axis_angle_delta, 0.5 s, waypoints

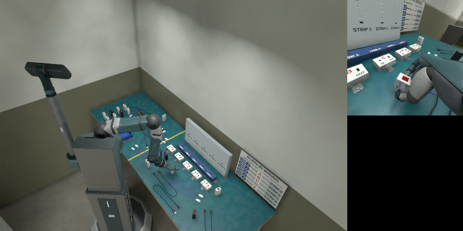R 124 -466 47, 43 -25 -87, -49 -87 1, 10, tips 18 27 107, 18 60 108, 6 45 66. Base. Camera -1081 -487 1617, 76 2 -65, 3 -100 1

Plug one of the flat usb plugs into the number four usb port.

position: 0.4 0.2 -0.6; rotation: 0.43 -0.90 -0.04 0.6; gripper: 0.0; thumb: -0.1 0.3 -0.2; index: 0.1 -0.4 -0.2; middle: 0.0 0.0 -0.2
base: 0.0 0.0 0.0
